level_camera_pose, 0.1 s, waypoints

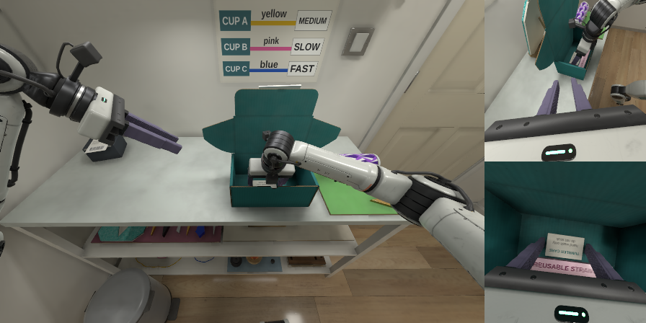R 86 480 389, 0 95 32, 100 0 0, 100. L -173 245 329, 60 73 32, 48 0 -88, 30. Base. Head -4 43. Camera 499, 0 68 73, 100 0 0
R522620347500595532600500500100 L457561332560573532548500412030 B500500500 E500500

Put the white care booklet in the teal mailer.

R521605347500590543600500500100 L457561332560573532547500412030 E499500
